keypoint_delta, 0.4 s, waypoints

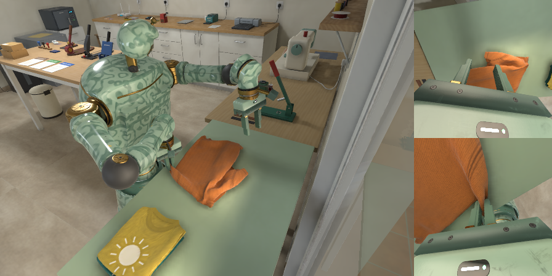R -182 675 725, 1 100 1, -81 2 -59, 8. L 142 470 688, 15 98 -10, -77 5 -64, 50. Base. Camera 1492, -2 59 81, 100 4 0

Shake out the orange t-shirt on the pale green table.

R500500501528501519470501477 L500500500500499499500500499 B500500500
